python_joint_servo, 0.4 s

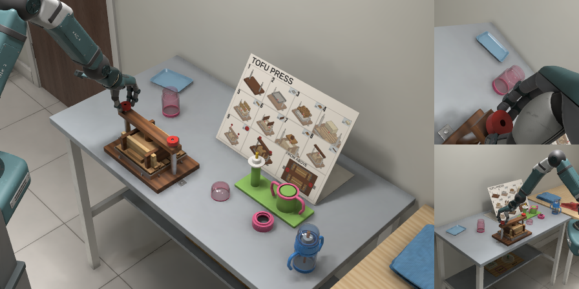R joints 25 36 114 -8 0, 566 -218 956, 0 0 -100, 91 -42 0, 29, tips 15 22 124, 22 68 125, 4 66 126. Torso joints 719. Base. Camera -951 -748 2137, 75 12 -65, 16 -99 1
arm.servo_j([0.434, 0.632, 1.997, -0.136, 0.005])
arm.gripper.move(0.029)
arm.move_thumb(0.015, 0.022, 0.124)
arm.move_index(0.022, 0.068, 0.125)
arm.move_middle(0.004, 0.066, 0.126)
torso.move(0.719)
base.move(0.000, 0.000, 0.000)

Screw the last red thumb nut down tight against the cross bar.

arm.servo_j([0.435, 0.633, 1.997, -0.136, 0.005])
arm.gripper.move(0.059)
arm.move_thumb(0.015, 0.010, 0.124)
arm.move_index(0.022, 0.083, 0.126)
arm.move_middle(0.004, 0.084, 0.126)
